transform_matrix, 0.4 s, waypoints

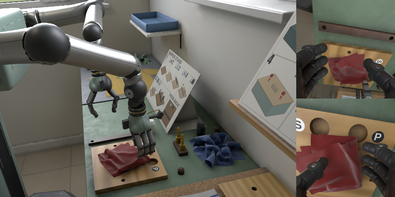R 574 -265 78, 0 0 -100, 37 -93 0, 56, tips 0 -38 145, 23 36 147, 0 36 147, -23 36 147. L 442 -84 151, 3 -21 -98, 97 24 -2, 59, tips 0 39 145, 23 -38 147, 0 -38 147, -23 -38 147. Base. Camera 561 -1077 662, 6 90 -43, 99 -9 -6
right matrix: 0.929 0.370 0.003 0.574 0.370 -0.929 0.003 -0.265 0.004 -0.002 -1.000 0.078; gripper: 0.056; thumb: 0.000 -0.038 0.145; index: 0.023 0.036 0.147; middle: 0.000 0.036 0.147; ring: -0.023 0.036 0.147
left matrix: -0.237 0.971 0.031 0.442 0.949 0.238 -0.208 -0.084 -0.210 -0.020 -0.978 0.151; gripper: 0.059; thumb: 0.000 0.039 0.145; index: 0.023 -0.038 0.147; middle: 0.000 -0.038 0.147; ring: -0.023 -0.038 0.147
base: 0.000 0.000 0.000

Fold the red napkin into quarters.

right matrix: 0.881 0.473 0.002 0.575 0.473 -0.881 0.004 -0.262 0.003 -0.003 -1.000 0.044; gripper: 0.045; thumb: 0.000 -0.033 0.145; index: 0.023 0.031 0.147; middle: 0.000 0.031 0.147; ring: -0.023 0.031 0.147
left matrix: -0.230 0.973 0.035 0.442 0.950 0.232 -0.210 -0.084 -0.213 -0.015 -0.977 0.151; gripper: 0.060; index: 0.023 -0.039 0.147; middle: 0.000 -0.037 0.147
